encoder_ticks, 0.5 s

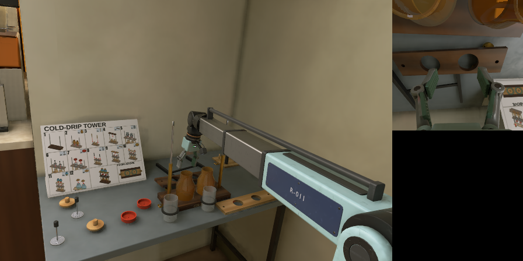R joints 10 86 211 211 7 -81 -16, 939 -134 870, 10 10 -99, -9 99 9, 69. Torso joints 674. Camera -78 466 1433, 81 -50 -32, -50 -86 9
2164,3022,211,211,2122,1130,1864,69,674

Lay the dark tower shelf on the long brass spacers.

2170,2996,242,242,2111,1084,1847,69,674
